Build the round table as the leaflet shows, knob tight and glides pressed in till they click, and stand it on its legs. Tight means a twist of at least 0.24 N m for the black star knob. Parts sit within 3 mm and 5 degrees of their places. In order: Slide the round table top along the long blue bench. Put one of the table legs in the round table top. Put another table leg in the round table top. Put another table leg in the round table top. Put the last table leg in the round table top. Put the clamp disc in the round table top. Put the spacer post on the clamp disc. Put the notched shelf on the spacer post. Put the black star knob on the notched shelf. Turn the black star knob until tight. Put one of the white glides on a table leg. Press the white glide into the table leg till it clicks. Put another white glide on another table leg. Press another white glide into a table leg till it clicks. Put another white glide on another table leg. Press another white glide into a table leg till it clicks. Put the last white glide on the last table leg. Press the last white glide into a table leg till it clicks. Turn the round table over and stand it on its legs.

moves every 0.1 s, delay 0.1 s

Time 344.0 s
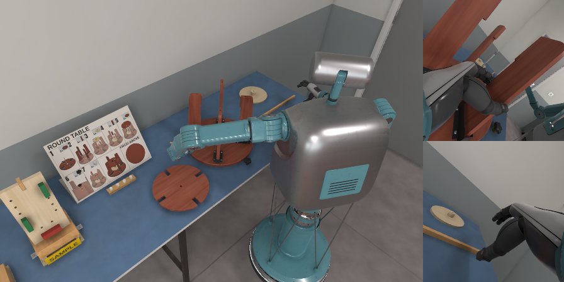C544 R641768633465574557468433567084t515497624i521596626m504596625e697769528 L514764531600501494494499400060t517491624i522416625m505415625e486710474

hold
L500500500500500500500
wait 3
L500500500
Lt501468494
hold
hold
L500500500500500500500t501478497i499515498m500509499
Lt500493500i500504500m500503500
Lt500501500i500499500m500499500
Lt500501500i500499500m500499500
Lt500501500i500498500m500498500
Lt500502500i500498500m500498500
Lt500506500i500494500m500494500
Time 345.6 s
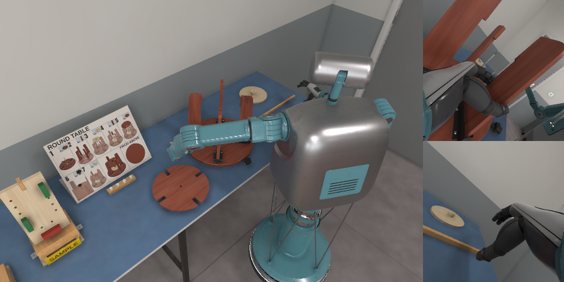C544 R641768633465574557468433567084t515497624i521596626m504596625e697769528 L514764531600501494494499400066t516494624i521413625m504412626e486710474

Lt500510500i500490500m500489500
Lt499507500i500492500m500493500
hold
L499500500
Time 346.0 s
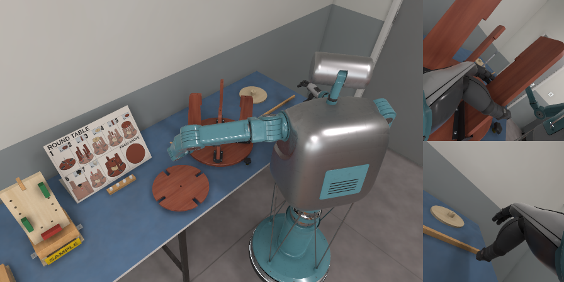C544 R641768633465574557468433567084t515497624i521596626m504596625e697769528 L514764531600501494494499400084t516503624i522404625m504404626e486710474

L494501500
L486501500t500497500i500503500m500503500
L474499499501499501500t500491500i500509500m500508500
L466494494502497502500t500488500i500512500m500512500
